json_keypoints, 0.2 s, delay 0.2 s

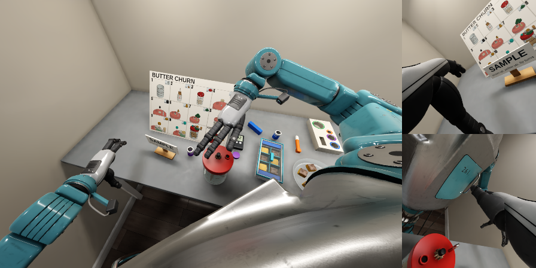R 280 -190 253, -10 27 -96, -35 89 29, 30, tips 56 104 74, 27 144 97, 4 154 102. L 419 120 142, 37 -16 -91, -84 36 -41, 96, tips 16 25 116, 21 -119 116, 4 -119 117. Base. Head -27 51. Camera 108 -34 570, 56 -28 -78, -45 -89 0
{"right": {"points": [292.3, -222.2, 367.4, 288.8, -211.9, 245.3, 271.1, -167.3, 259.8], "thumb": [55.7, 103.6, 74.3], "index": [26.8, 143.6, 97.0], "middle": [4.2, 153.8, 101.5]}, "left": {"points": [374.2, 139.6, 251.8, 370.3, 140.7, 118.6, 467.8, 99.4, 165.8], "thumb": [15.7, 25.3, 115.5], "index": [21.4, -118.8, 116.3], "middle": [4.5, -119.2, 117.3]}, "base": [0.0, 0.0, 0.000], "head": [-0.463, 0.898]}

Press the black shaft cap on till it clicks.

{"right": {"points": [292.0, -240.6, 326.8, 281.0, -209.1, 208.8, 266.3, -167.3, 232.0], "thumb": [56.5, 103.9, 73.7], "index": [26.7, 143.2, 97.4], "middle": [4.4, 152.9, 102.1]}, "left": {"points": [374.2, 139.4, 251.8, 370.2, 140.6, 118.6, 467.8, 99.3, 165.8], "thumb": [14.9, 25.6, 115.3], "index": [21.4, -119.6, 115.6], "middle": [3.6, -118.5, 117.2]}}
